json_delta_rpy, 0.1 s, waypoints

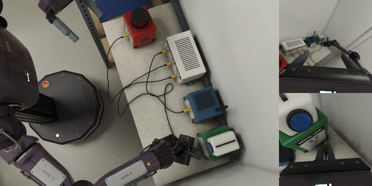R 666 -483 43, 56 -35 -75, -52 -85 0, 12. L 402 -10 459, 48 -77 -42, -67 -63 39, 110. Camera 456 -347 1082, 5 17 -98, 96 -28 0

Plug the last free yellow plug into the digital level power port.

{"right": {"position": {"x": -4.2, "y": 5.6, "z": 8.2}, "rotation": {"roll": 0.4, "pitch": -0.1, "yaw": 18.0}, "grip": 0.00}, "left": {"position": {"x": 0.6, "y": 1.1, "z": -0.2}, "rotation": {"roll": -0.1, "pitch": 0.0, "yaw": 0.0}}}
